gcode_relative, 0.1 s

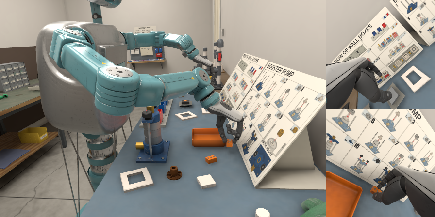R 569 -234 51, 0 0 -100, 97 -24 0, 5, tips 15 33 125, 15 62 125, 6 43 68. L 521 261 153, 0 0 -100, -100 -1 0, 32, tips 15 -14 124, 15 -79 125, 6 -43 74. Base. Camera 454 -885 382, -14 94 -31, 99 13 -7

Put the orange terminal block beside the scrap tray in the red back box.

T1 G91 G1 X-8.5 Y9.5 Z7.7 A0.0 B0.0 C0.5 S0.0
T2 G91 G1 X0.0 Y0.0 Z0.0 A0.0 B0.0 C0.0 S32.4
